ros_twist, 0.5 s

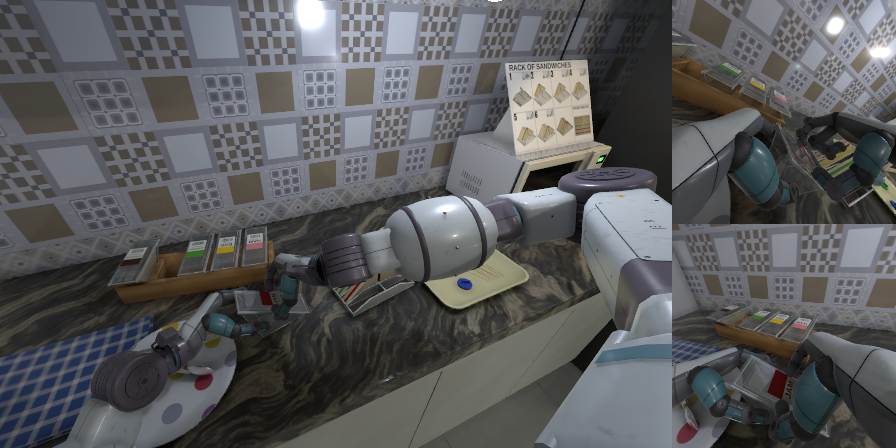R 603 -160 87, 11 51 -86, 98 -20 0, 26, tips 24 26 134, 26 89 135, 9 56 79. L 610 -127 62, -21 -88 -42, -97 23 0, 52, tips 23 -21 153, 30 -93 155, 5 -94 154. Base. Head -34 35. Camera 176 -50 594, 68 -46 -57, -56 -83 0

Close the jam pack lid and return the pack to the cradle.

right_twist: {linear: {x: 0.000, y: 0.000, z: 0.000}, angular: {x: 0.00, y: 0.00, z: 0.00}}
right_gripper: {position: 0.011}
right_thumb: {thumb_x: 0.000, thumb_y: 0.000, thumb_z: 0.000}
right_index: {index_x: 0.000, index_y: 0.000, index_z: 0.000}
right_middle: {middle_x: 0.000, middle_y: 0.000, middle_z: 0.000}
left_twist: {linear: {x: 0.000, y: 0.000, z: 0.000}, angular: {x: 0.00, y: 0.00, z: 0.00}}
left_gripper: {position: 0.055}
left_thumb: {thumb_x: -0.008, thumb_y: 0.080, thumb_z: 0.021}
left_index: {index_x: 0.002, index_y: -0.058, index_z: 0.013}
left_middle: {middle_x: 0.000, middle_y: -0.029, middle_z: 0.008}
cmd_vel: {linear: {x: 0.000, y: 0.000}, angular: {z: 0.000}}
head: {pan: 0.00, tilt: 0.00}
